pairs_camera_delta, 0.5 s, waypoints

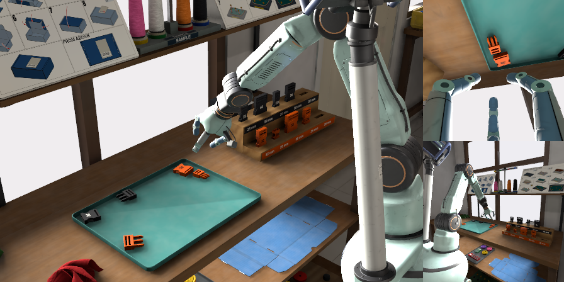R -28 1 1648, -39 56 73, -92 -23 -32, 54, tips 0 -35 146, 30 18 147, -31 18 147. Base. Camera 879, -1 -89 -46

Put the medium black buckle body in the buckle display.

position x=-159 y=+75 z=-80 rotation rx=+5.1 ry=-3.1 rz=-14.9 grip=+1 thumb thumb_x=+0 thumb_y=+0 thumb_z=+0 index index_x=+0 index_y=+0 index_z=+0 middle middle_x=+0 middle_y=+0 middle_z=+0 | base forward=+0 left=+0 turn_left=+0.0
